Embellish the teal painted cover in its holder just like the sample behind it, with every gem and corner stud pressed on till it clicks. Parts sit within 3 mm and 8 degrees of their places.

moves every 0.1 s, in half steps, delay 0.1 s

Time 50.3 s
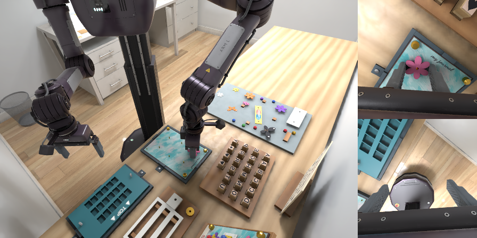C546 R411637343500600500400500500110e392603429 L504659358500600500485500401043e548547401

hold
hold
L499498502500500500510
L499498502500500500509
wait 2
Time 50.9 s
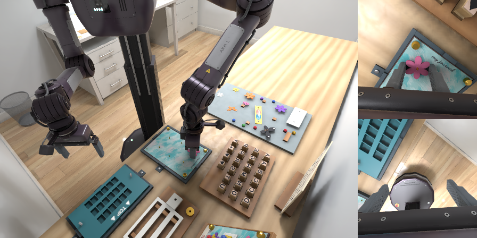C546 R411637343500600500400500500110e392603429 L504659358500600500485500401043e548547401

hold
hold
L499488502
L499468502
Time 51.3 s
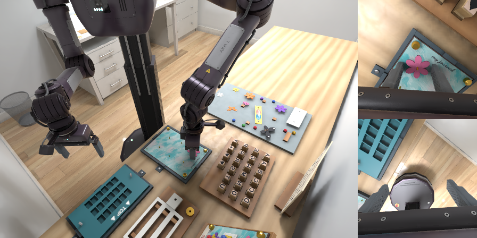C546 R411637343500600500400500500110e392603429 L504658358500600500485500401052e548546401

L513452505500498500500
L540444509500496500500
L573452515500494500474
L600468519500492500500e543474558
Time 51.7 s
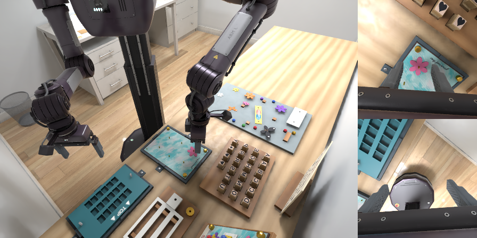C546 R411637343500600500400500500110e392603429 L513647360500600500488500401052e555541409

L612484523500492500500e540478563
L616494523500492500500e534486562
L617498521501492498500e525492553
L616498523501492498500e519492546
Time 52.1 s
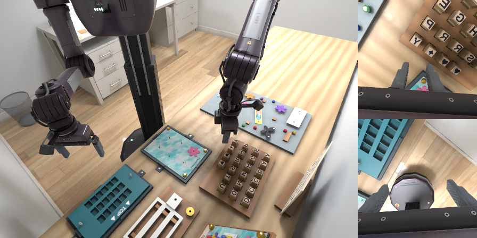C546 R412637343500600500400500500110e392603429 L540645364500600500494500400026e563537423

L614498522498492499500
L617498521498490499500
L618498524501490498500
L616498523501492498500
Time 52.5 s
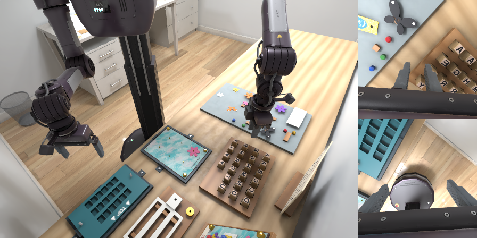C546 R411637343499600500400499500110e392603429 L566645369500600500501500400026e566536432

L614498522500492500500
L613498521500492500500
L604500521498492499500
L592502518499494497500
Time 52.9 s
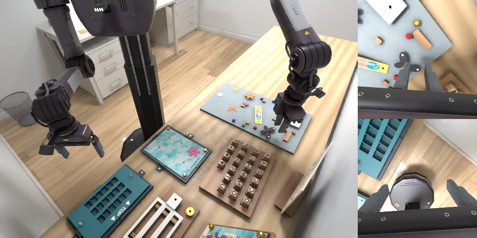C546 R411637343499600500400499500110e392603429 L591646374499600500508500400026e566537433

L575508516501496498500
L555514510500496500500
L534520508498496499500
L512524506
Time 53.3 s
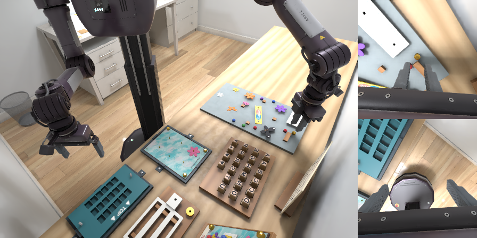C546 R411637343499600500400499500110e392603429 L605649376499600500511500401026e564541427

L500518504
L496506503
hold
hold
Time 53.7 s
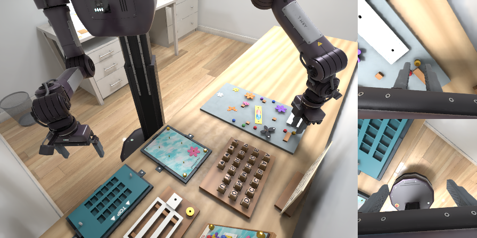C546 R411637343499600500400499500110e392603429 L605652376500600499511500401026e564542426

hold
hold
hold
L497496501
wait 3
L496504503
L496512503
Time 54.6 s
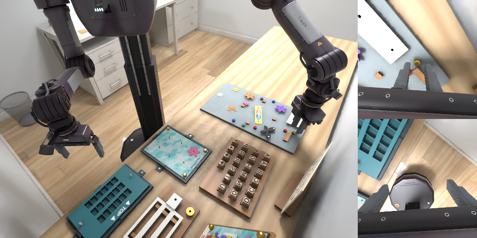C546 R411637343499600500400499500110e392603429 L605652376500600499511499401026e564542426

L496516503e491506478
L496516503e491508478
L499512502
L498510504
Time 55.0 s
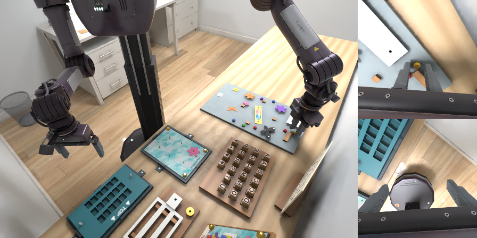C546 R411637343500600500400500500110e392603429 L605656376500600500511500401026e562544423

L498504504
L498502504
L496500503
hold
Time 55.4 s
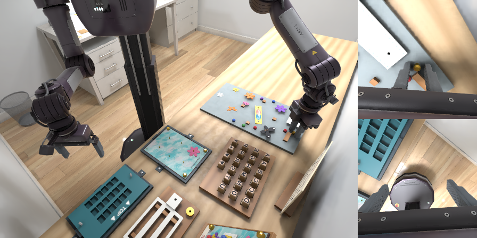C546 R411637343500600500400500500110e392603429 L605658376500600499511499401026e562544423

hold
L499498502501500498474
hold
L496496503500500500500
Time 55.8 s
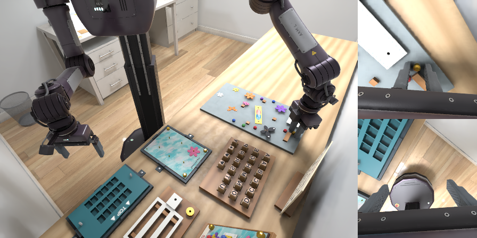C546 R411637343500600500400500500110e392603429 L605658376500600500511500401026e562545422

hold
hold
hold
hold
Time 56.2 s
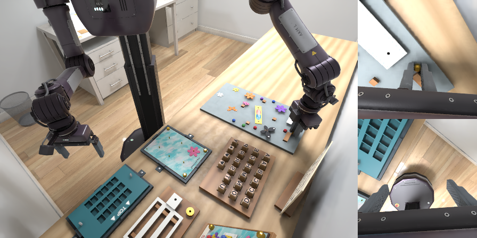C546 R411637343500600500400500500110e392603429 L605658376500600500511500401013e562544423

hold
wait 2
L496478503
L490456502
L463444502500502500500
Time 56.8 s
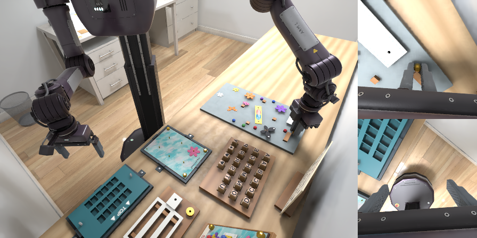C546 R411637343500600500400500500110e392603429 L604654375500600500511500401013e563542425

L433446500500504500500
L403462496500506500500
L383478492502506501500
L375490490502506501500
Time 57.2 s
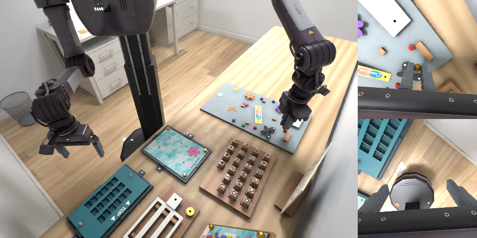C546 R411637343500600500400500500110e392603429 L585645374501600500507500400013e567536435

L373498489499506502500
L374500492499506502500
L374498492500506500500
L374498492502506501500e491500460
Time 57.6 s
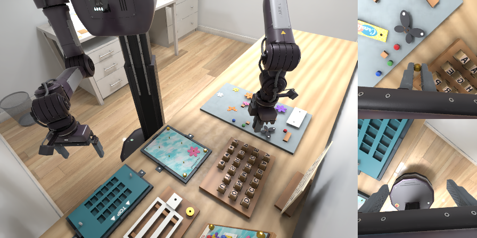C546 R411637343500600500400500500110e392603429 L557645372501600500502500400013e567536434

L375498490502506501500
L374496488500506500500
L374498492499506502500
L374498492499506502500
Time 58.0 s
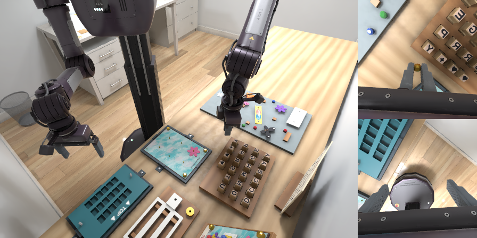C546 R411637343500600500400500500110e392603429 L529645369500600500498500400013e563538423

L374500492500506500500
L374498492500506500500e450512416
L374498492500506500500
L375498490500506500500
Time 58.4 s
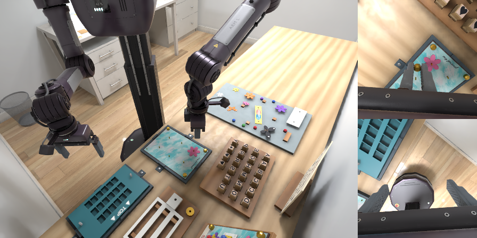C546 R411637343500600500400500500110e392603429 L501645367500600500493500400013e553541406

L376500493500506500500
L377498491499506502500
L381500491499506502500e412518435
L394508493500506500500e410516443
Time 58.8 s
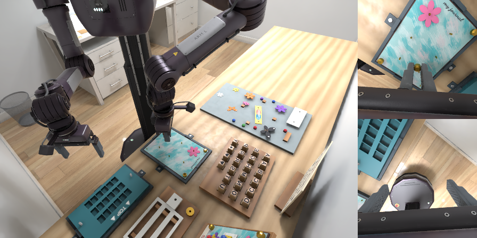C546 R411637343500600500400500500110e392603429 L474646364500600500489500401013e536545390

L409516494e419518457
L434528498499504502500
L460536500
L482534500
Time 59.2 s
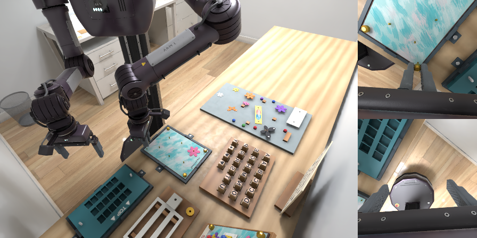C546 R411637343500600500400500500110e392603429 L459652363500600500486500401013e522550384

L497526501
L501514503500502500500
hold
hold
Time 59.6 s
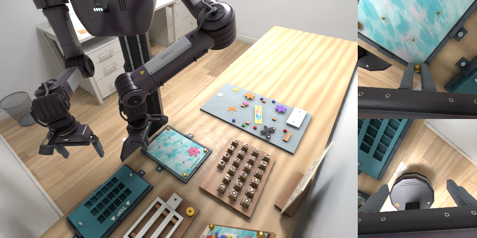C546 R411637343500600500400500500110e392603429 L458655363500600500485500401013e521552384

hold
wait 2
L502500501
hold
hold
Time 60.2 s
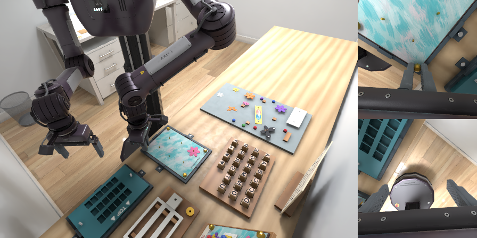C546 R411637343500600500400500500110e392603429 L458656363500600500485500401013e521552384

hold
L499500502
L501502503
L501504503
L501506503
L499506502
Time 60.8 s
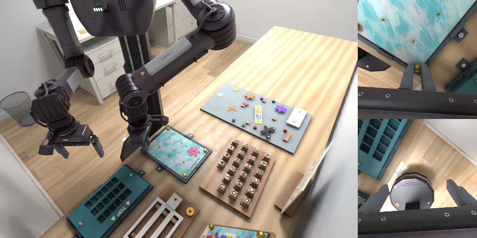C546 R411637343500600500400500500110e392603429 L459657363500600500485500401013e521553384

L499506502
L499504502
hold
hold
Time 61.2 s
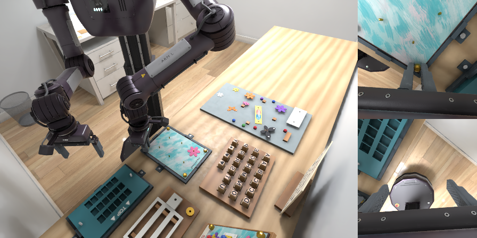C546 R411637343500600500400500500110e392603429 L459658363500600500485500401013e520553384

L499504502
L499508502
L499510502
L499514502
hold
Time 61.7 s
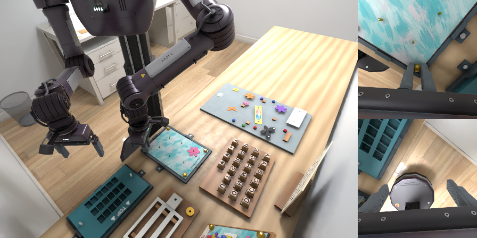C546 R411637344500600500400500500110e392603429 L459658363500600500485500401013e520554384

L501512503
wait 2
L501506503
L501500503500498500510
L501500503500498500509
